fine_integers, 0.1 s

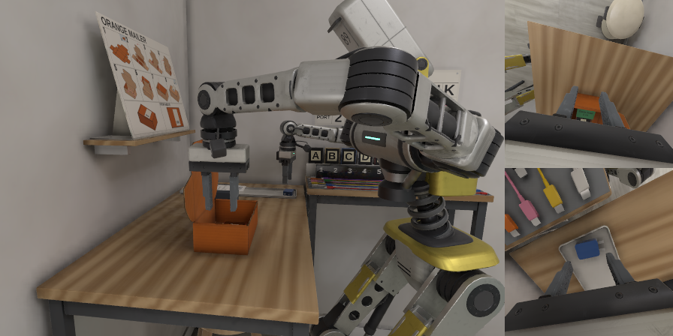R 208 -504 71, 0 0 -100, 44 90 0, 62. L 494 128 162, -2 -9 -100, 97 -26 0, 40. Base. Camera 505 743 349, -12 -98 -18, -99 12 1
20828,-50357,7132,-7065,-30601,58,6237,49367,12771,16158,24503,18773,-1096,3990,0,0,0

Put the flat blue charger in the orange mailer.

20777,-50402,4421,-7217,-30570,59,6237,49363,12763,16157,24504,18773,-1097,3990,-8,0,0
